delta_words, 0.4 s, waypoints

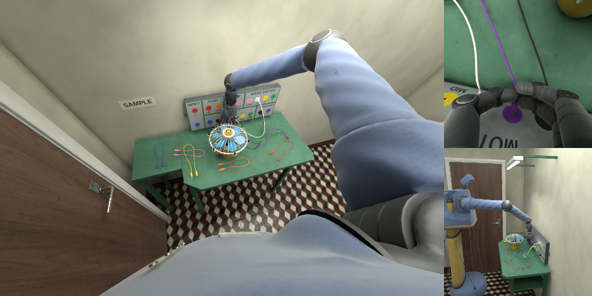R 46 781 822, -4 99 12, -90 2 -44, 0, tips 0 -12 159, 15 6 159, -15 11 162. Base. Head -12 53. Camera 850, 0 80 60, 100 0 0

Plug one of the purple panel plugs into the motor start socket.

R left 3 up 3 away 12 tipaway 0t500505497i500498499m500493497 B500500500 E502499
